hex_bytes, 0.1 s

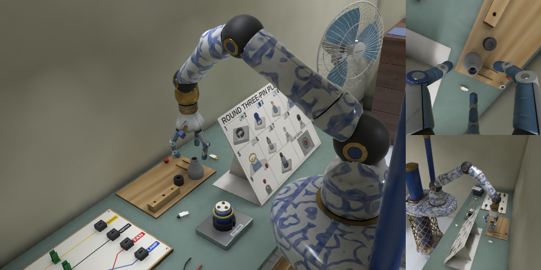R -89 685 1054, -1 100 -1, -72 0 70, 85, tips 0 -51 147, 43 25 147, -43 26 147. Base. Camera 795, -4 51 86, 100 8 0

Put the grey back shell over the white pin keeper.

7FC7FF80F800800800666800800800800800800800800800800800800
